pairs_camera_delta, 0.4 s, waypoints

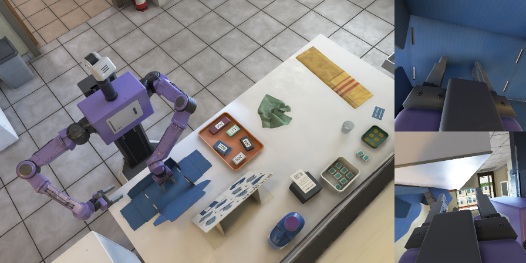R -443 332 1690, 65 -34 68, -72 -57 40, 65. L -160 297 1710, 25 64 73, -76 60 -26, 59. Base. Camera 1637, -8 -49 -87

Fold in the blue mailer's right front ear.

R: position x=+55 y=-3 z=-2 rotation rx=+2.9 ry=+2.6 rz=-0.2 | L: position x=+1 y=+5 z=+11 rotation rx=+0.7 ry=-0.3 rz=-0.1 grip=+1 | base forward=+0 left=+0 turn_left=+0.0
